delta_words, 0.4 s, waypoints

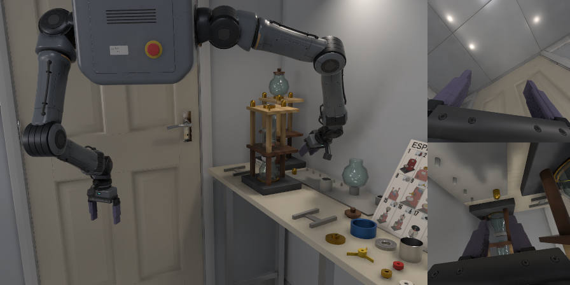R 385 427 1645, -30 64 71, -92 0 -40, 37. L -423 611 1414, 0 100 0, -93 0 37, 94. Base. Camera 1357, 0 22 97, 100 2 0

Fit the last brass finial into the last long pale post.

R left 22 down 76 away 53 tipaway 0 L right 0 B500500500
